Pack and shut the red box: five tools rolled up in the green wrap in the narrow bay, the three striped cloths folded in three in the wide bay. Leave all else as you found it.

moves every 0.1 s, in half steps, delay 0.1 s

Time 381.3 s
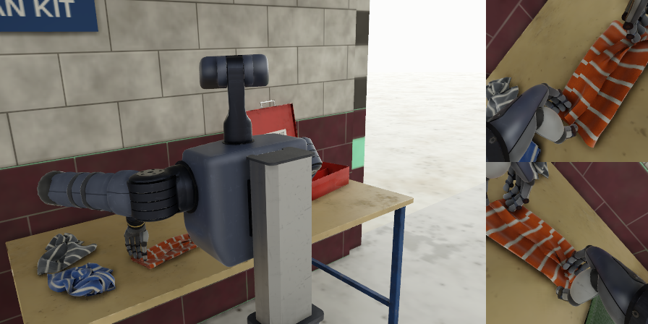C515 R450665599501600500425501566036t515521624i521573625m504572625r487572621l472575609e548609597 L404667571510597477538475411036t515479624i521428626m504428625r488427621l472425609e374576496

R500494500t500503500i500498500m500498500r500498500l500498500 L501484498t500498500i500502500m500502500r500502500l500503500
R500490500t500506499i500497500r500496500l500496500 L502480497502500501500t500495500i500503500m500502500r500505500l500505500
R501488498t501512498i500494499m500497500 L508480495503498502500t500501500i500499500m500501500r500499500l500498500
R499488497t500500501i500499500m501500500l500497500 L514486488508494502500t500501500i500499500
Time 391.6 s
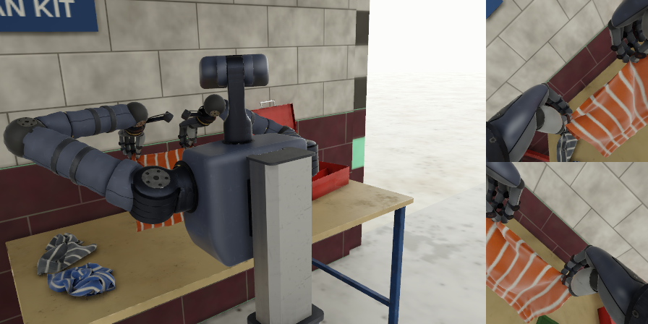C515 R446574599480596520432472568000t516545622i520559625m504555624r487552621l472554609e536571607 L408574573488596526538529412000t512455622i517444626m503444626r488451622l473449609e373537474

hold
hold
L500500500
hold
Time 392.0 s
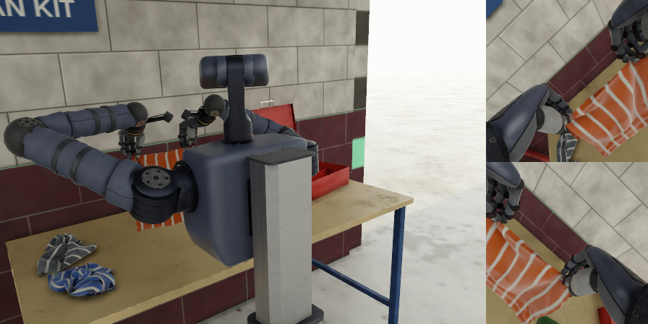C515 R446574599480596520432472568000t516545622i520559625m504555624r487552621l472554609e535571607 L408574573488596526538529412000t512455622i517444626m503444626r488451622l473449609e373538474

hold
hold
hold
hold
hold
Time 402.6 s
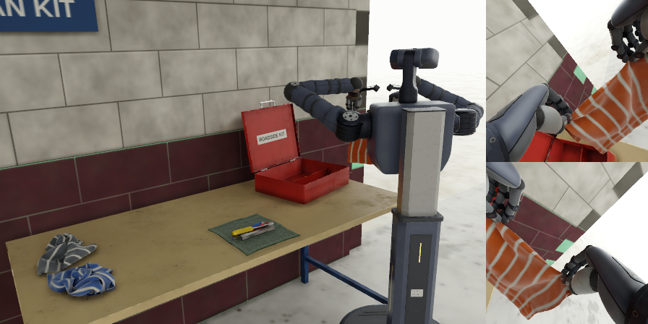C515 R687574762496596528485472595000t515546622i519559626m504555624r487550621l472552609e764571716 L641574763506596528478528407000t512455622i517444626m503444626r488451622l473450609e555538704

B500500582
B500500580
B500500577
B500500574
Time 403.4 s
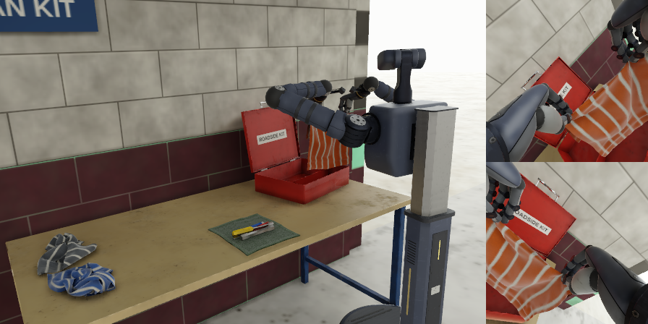C515 R625574760484596523444472578000t515546622i519559626m504555624r487550621l472552609e715572753 L584574740493596528523528407000t512455622i517444626m503444626r488451622l473450609e533538648

L502500501 B501500550
R502500501 L502500501 B500500544
B499500538
R504498500 B500500531
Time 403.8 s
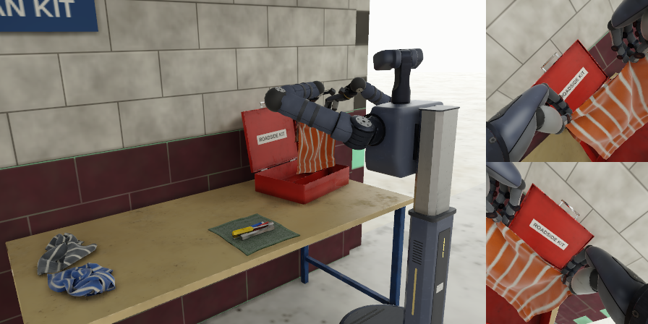C515 R605574753481596520433472568000t515546622i519559626m504555624r487550621l472552609e695572759 L567574727489596526537528411000t512455622i517444626m503444626r488451622l473450609e531538629

L503498499 B500500524
B500500517
R502500504500502500500 L502500504 B500500510
R503500502
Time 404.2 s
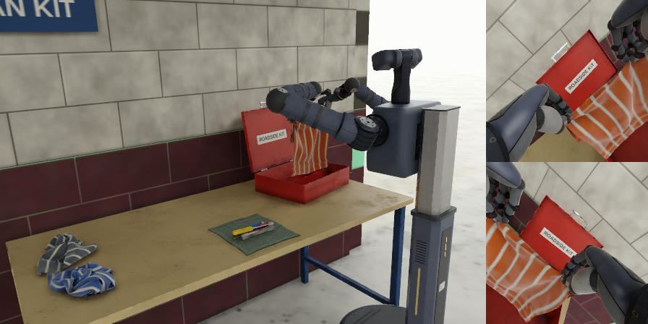C515 R596574748479596519428472563000t515546622i519559626m504555624r487550621l472552609e685572762 L560574719487596525544528415000t512455622i517444626m503444626r488451622l473450609e532538618

hold
hold
hold
L498500499
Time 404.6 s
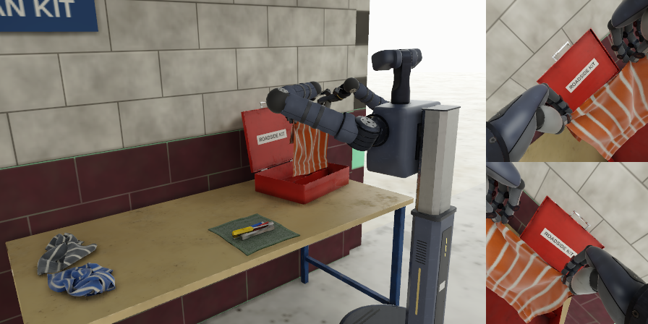C515 R596574748479596519428472563000t515546622i519559626m504555624r487550621l472552609e685571762 L560574719487596525544528415000t512455622i517444626m503444626r488451622l473450609e532538618

hold
hold
hold
hold
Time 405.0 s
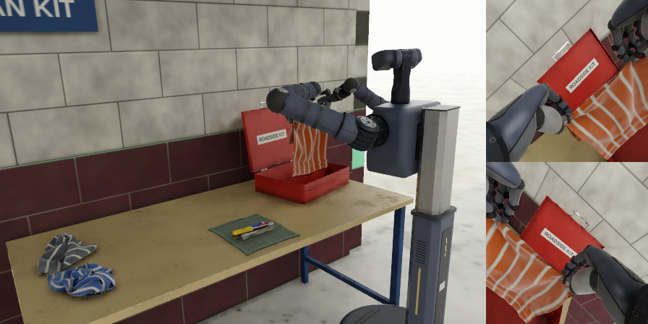C515 R596574748479596519428472563000t515546622i519559626m504555624r487550621l472552609e685572762 L560574719487596525544528415000t512455622i517444626m503444626r488451622l473450609e532538618

hold
R493500512 L496500511
R486500527500498500500 L487500525502498501500
R481500540502496501500 L482500538
R479500548 L480500546502496501500
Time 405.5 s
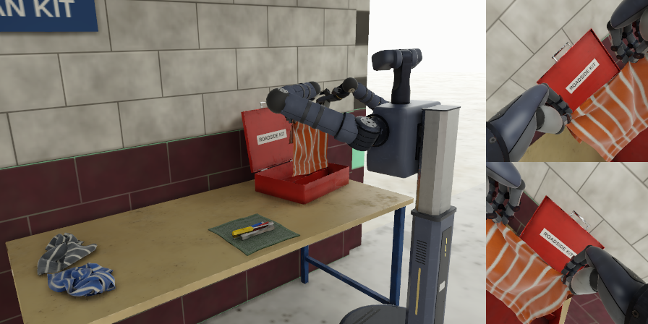C515 R594574750479596519427472563000t515546622i519559626m504555624r487550621l472552609e685572762 L559574721486596526544529415000t512455622i517444626m503444626r488451622l473450609e532538620

R477500551501498503500 L479500548
R477500551501496503500 L480500546502496501500
R476500548 L478500545502496501500e509498531
R476500548501496503500 L478500545502496501500e509498531
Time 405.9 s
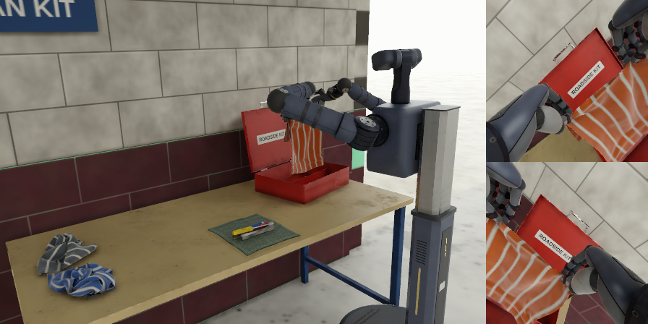C515 R589574761477596519426471561000t515546622i519559626m504555624r487550621l472552609e685574762 L554574732485595526546530417000t512455622i517444626m503444626r488451622l473450609e533539627

R476500548502496504500 L477498547503496502500e508504533
R478500549 L479500548e510504534
R476500548502498501500 L479500548502496501500
R476498548502496501500 L480500546502496501500
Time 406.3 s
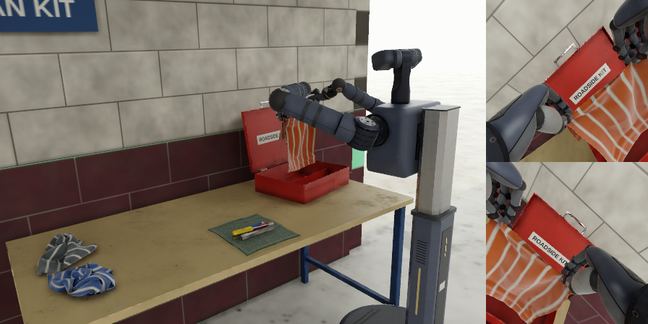C515 R584574772476595519425469559000t515546622i519559626m504555624r487550621l472552609e684574762 L550574742484595527548531418000t512455622i517444626m503444626r488451622l473450609e536539635

R476498548502496504500 L478500545503496502500
R475498550502496504500 L477498547
R476500548 L479500548502498501500
R476500548502498501500 L480502546502496501500
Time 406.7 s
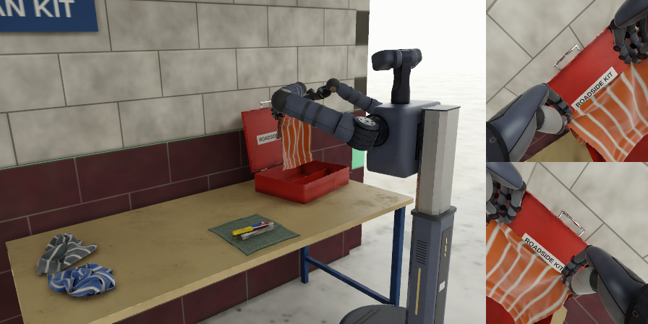C515 R578574783474595519424468556000t515546622i519559626m504555624r487550621l472552609e681575761 L545574753482595527550533420000t512455622i517444626m503444626r488451622l473450609e539541643

R477502547501496503500e485492498 L480506542504496500500e516506533
R476506544501496503500 L479510539504496500500e515506530
R478516538 L478518533
R478526533502500501500 L479528527
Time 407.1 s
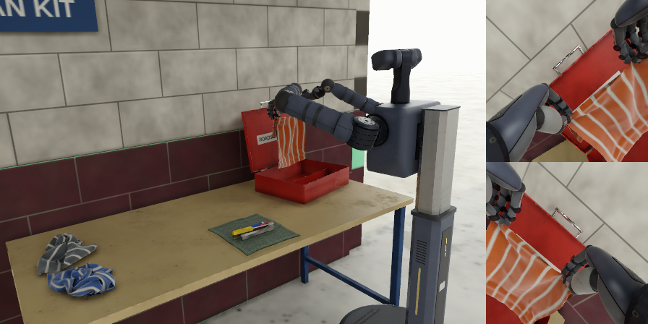C515 R573575793472594519423467554000t515546622i519559626m504555624r487550621l472552609e677573761 L540575762482594529552534422000t512455622i517444626m503444626r488451622l473450609e542543650

R479536527 L480538523
R480542523 L482542519
R483546518 L485546514
R487548513 L488546512
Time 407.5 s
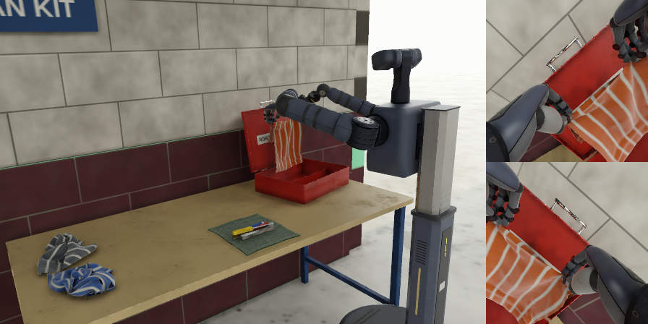C515 R568582800472594519423466554000t515546622i519559626m504555624r487550621l472552609e673576759 L536583768481594529552534422000t512455622i517444626m503444626r488451622l473450609e543548655

R492552509 L491548507
R494552506 L496550502e499518506
R499548502 L499546502
R500542500 L500538500
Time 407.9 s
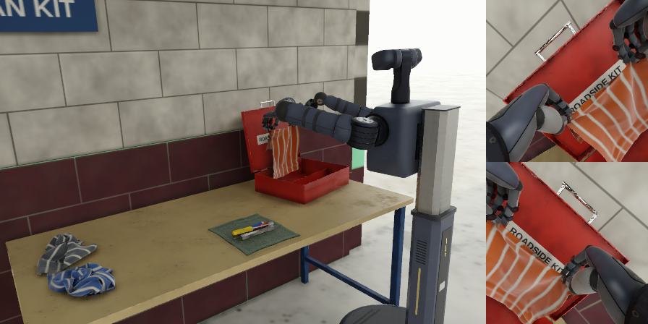C515 R566593802472594519423466554000t515546622i519559626m504555624r487550621l472552609e672581759 L534594770481594529552534422000t512455622i517444626m503444626r488451622l473450609e543553656

R500530500 L501530498
R501522498 L499520497
R501510498 L499510497
hold
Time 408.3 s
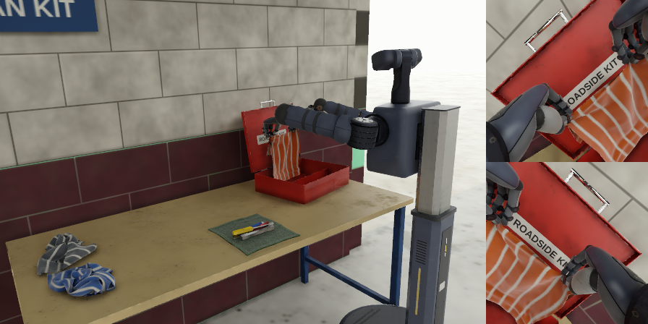C515 R566601802472594519423466554000t515546622i519559626m504555624r487550621l472552609e673585758 L534601770481594529552534422000t512455622i517444626m503444626r488451622l473450609e542557657

hold
hold
hold
hold
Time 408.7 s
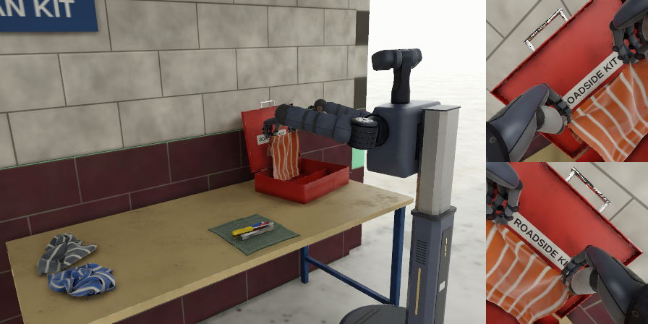C515 R566601802472594519423466554000t515546622i519559626m504555624r487550621l472552609e673586758 L534601770481594529552534422000t512455622i517444626m503444626r488451622l473450609e542557657

hold
hold
hold
hold
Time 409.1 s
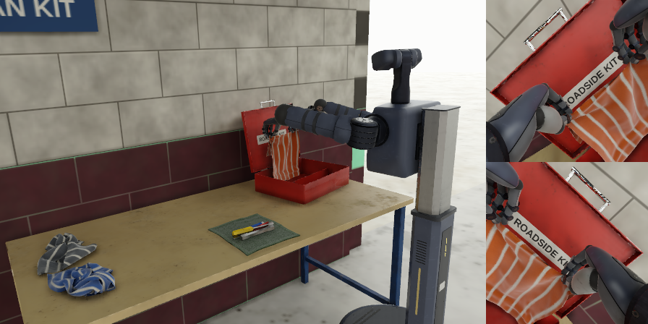C515 R566601802472594519423466554000t515546622i519559626m504555624r487550621l472552609e673586758 L534601770481594529552534422000t512455622i517444626m503444626r488451622l473450609e542557657

hold
hold
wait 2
R500508500 L498508499
R502518501 L501516498
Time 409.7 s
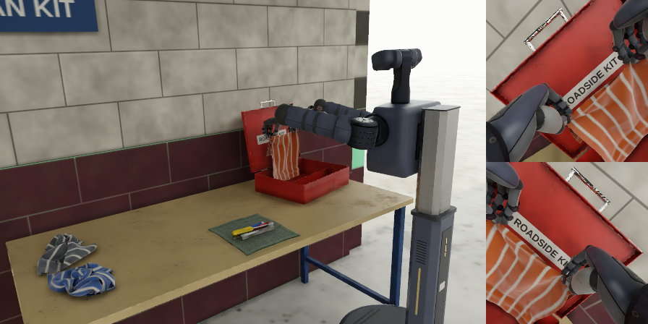C515 R566601802472594519423466554000t515546622i519559626m504555624r487550621l472552609e673586758 L534601770481594529552534422000t512455622i517444626m503444626r488451622l473450609e542557657

R504526498 L502524497
R509528493 L507528492
R514524488 L513526487498500499500
R518520481499498497500 L518520481
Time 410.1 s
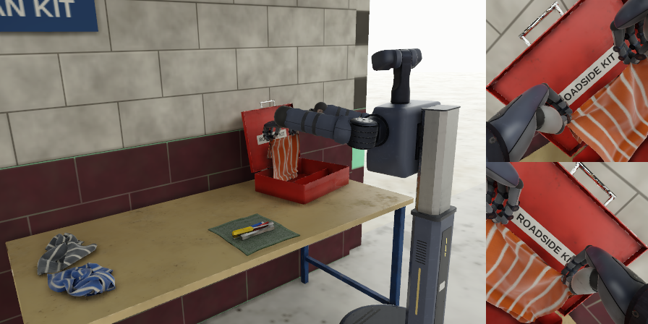C515 R567606801472594519423466554000t515546622i519559626m504555624r487550621l472552609e674588758 L535606769481594529552534422000t512455622i517444626m503444626r488451622l473450609e542559656

R520516477e526506504 L520516477498500499500e494496490
R522518478498500499500e527506505 L520518477
R521520480498500499500 L521518480498500499500
R521520480 L521520480
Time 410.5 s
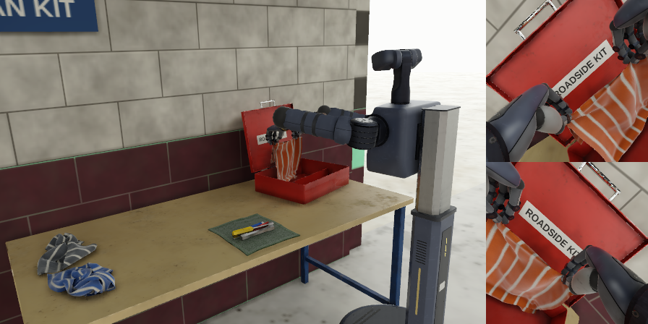C515 R571610797473594519422467554000t515546622i519559626m504555624r487550621l472552609e680591759 L539610765482594528552533422000t512455622i517444626m503444626r488451622l473450609e540559654

R521518480499500497500 L519518479498500499500
R521518480 L519518479
R519518479498500499500 L521520480498500499500
R521520480 L521522480497500498500
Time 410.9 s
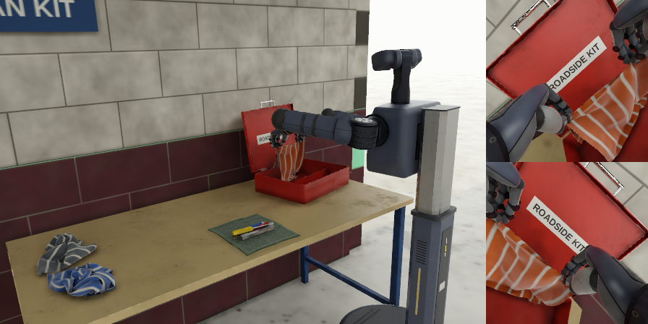C515 R575614793474595518422468554000t515546622i519559626m504555624r487550621l472552609e685593759 L543614760482595527552532421000t512455622i517444626m503444626r488451622l473450609e538561652

R521520480498500499500 L519520479
R520520482499500497500 L519520479
R519520479 L519520479498500499500e498500496
R519520479 L519520479
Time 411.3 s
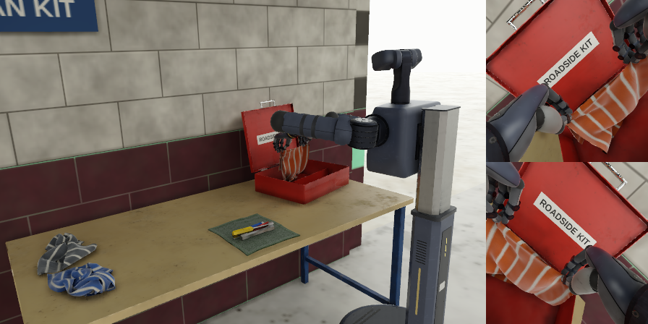C515 R580619788475595517422469554000t515546622i519559626m504555624r487550621l472552609e690596758 L548619756483595526553531421000t512455622i517444626m503444626r488451622l473450609e537563650

R520522482498500499500 L520520482498500499500
R520522482498500496500 L520522482
R519524483 L517524482497500498500
R517524482499500497500 L516524481
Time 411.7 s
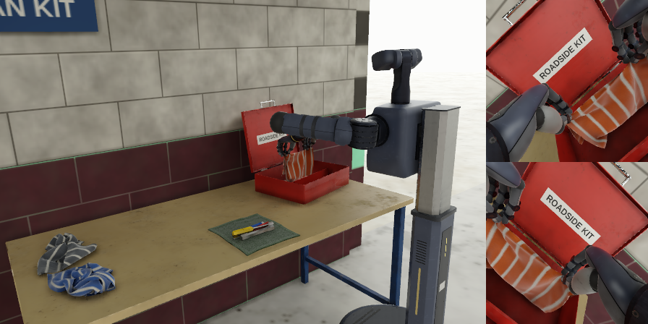C515 R584624784476596516421471554000t515546622i519559626m504555624r487550621l472552609e695598757 L552623752484596525553530420000t512455622i517444626m503444626r488451622l473450609e537564650

R517524482 L516524481
R517524482497500498500 L517524482497500498500
R517524482 L517524482
R517524482499500497500 L517524482
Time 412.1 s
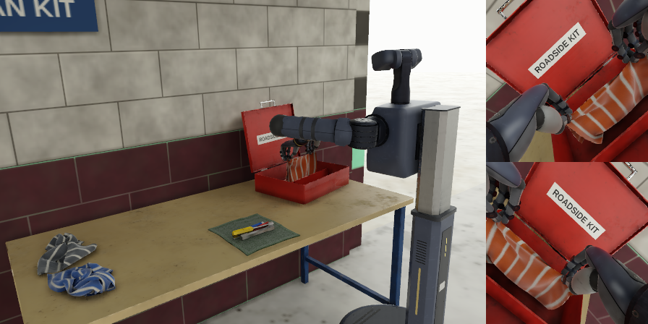C515 R588629780477596515421473555000t515546622i519559626m504555624r487550621l472552609e698601756 L556629748485596523553527420000t512455622i517444626m503444626r488451622l473450609e536567649

R516522484499500497500 L516522484498500499500e500508500
R514520488e513498498 L514518485e501502503
R511514490499500497500e510496499 L511514490498500499500
R507508492 L507510492
